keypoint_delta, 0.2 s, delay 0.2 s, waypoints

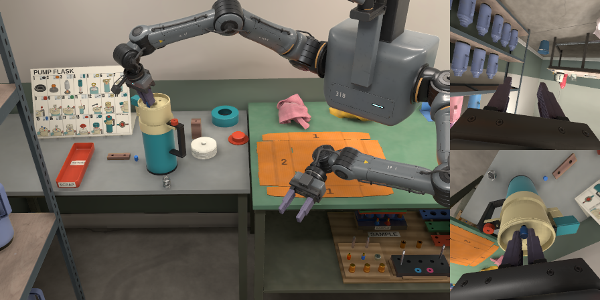R -296 828 1521, 20 94 28, -81 0 58, 14. L 167 952 1050, -57 39 -72, 78 0 -62, 49. Base. Camera 1876, -2 57 82, 100 3 0

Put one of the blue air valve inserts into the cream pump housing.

R504518500496500503504500497 L501499499 B500500500
